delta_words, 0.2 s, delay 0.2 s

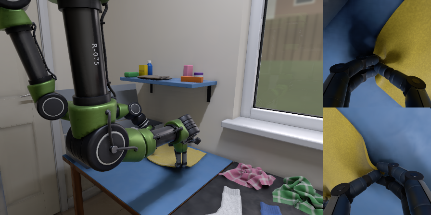R 79 421 786, 2 97 24, 18 23 -96, 0, tips 0 -1 140, 12 8 145, -12 1 143. L -68 453 939, 0 100 0, 100 0 3, 0, tips 0 4 139, 12 -6 143, -12 -5 142. Base. Camera 467, 0 22 98, 100 -1 0

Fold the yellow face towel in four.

R right 0t500518489i500480490m500487493 L down 2 near 1 open 6t500509506i500495504m500494504 B500500500
